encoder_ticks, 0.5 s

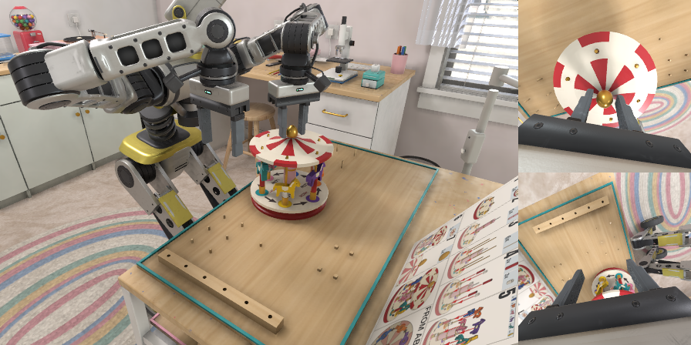R joints 128 59 -104 107 -66 103 146, 385 -270 240, 0 0 -100, -99 13 0, 76. L joints 118 2 -100 76 119 -89 40, 423 -55 201, 0 0 -100, -53 -85 0, 41. Torso joints 221. Base. Camera 793 -739 527, -49 72 -50, 83 56 0
3509,2719,869,3265,1303,3218,3710,76,3385,2069,907,2917,3402,1041,2501,41,221,0,0,2048

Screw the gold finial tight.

3510,2719,870,3264,1303,3219,3710,76,3455,2055,815,2922,3496,1107,3167,41,220,0,0,2048
